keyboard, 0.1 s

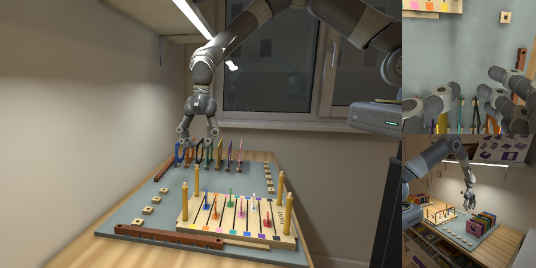R -7 200 782, -5 100 1, -98 -5 21, 24, tips 0 -25 176, 30 37 178, 0 22 179, -30 37 178. Base. Camera 361, 0 21 98, 100 -1 0

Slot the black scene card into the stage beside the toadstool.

> w24 x1
